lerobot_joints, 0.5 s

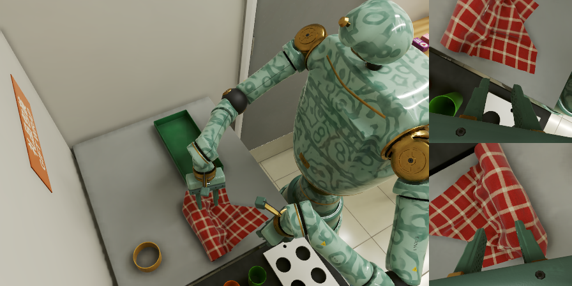R joints 58 6 -53 77 90 -113 6, 506 21 103, 4 29 -96, 100 -9 1, 42. L joints 33 45 -32 128 105 -118 29, 385 177 147, 14 -35 -93, -92 -39 0, 32. Torso joints 393. Base. Camera 661 468 1026, -22 -57 -79, -94 35 1
{"right_j1.pos": 57.6, "right_j2.pos": 5.6, "right_j3.pos": -53.4, "right_j4.pos": 77.4, "right_j5.pos": 90.0, "right_j6.pos": -112.6, "right_j7.pos": 5.8, "right_grip.pos": 38, "left_j1.pos": 33.4, "left_j2.pos": 44.6, "left_j3.pos": -31.5, "left_j4.pos": 128.3, "left_j5.pos": 105.2, "left_j6.pos": -117.6, "left_j7.pos": 28.7, "left_grip.pos": 29, "t1.pos": 393.3, "forward.pos": 0.0, "left.pos": 0.0, "turn_left.pos": 0.0}

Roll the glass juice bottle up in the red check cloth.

{"right_j1.pos": 52.8, "right_j2.pos": 16.6, "right_j3.pos": -57.0, "right_j4.pos": 99.7, "right_j5.pos": 90.6, "right_j6.pos": -117.0, "right_j7.pos": 38.3, "right_grip.pos": 38, "left_j1.pos": 33.4, "left_j2.pos": 44.6, "left_j3.pos": -31.6, "left_j4.pos": 128.3, "left_j5.pos": 105.1, "left_j6.pos": -117.7, "left_j7.pos": 28.7, "left_grip.pos": 29, "t1.pos": 393.4, "forward.pos": 0.0, "left.pos": 0.1, "turn_left.pos": 0.0}
